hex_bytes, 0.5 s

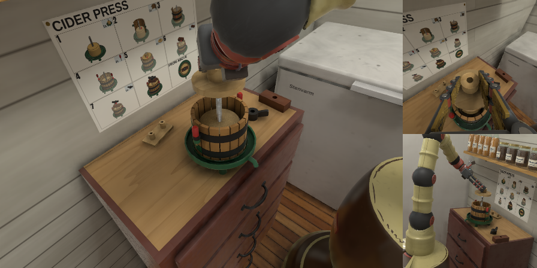R 18 223 440, -9 59 80, 99 -1 12, 44. Camera 493, -5 69 73, 100 7 0

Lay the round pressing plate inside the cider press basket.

741808886801800800C29
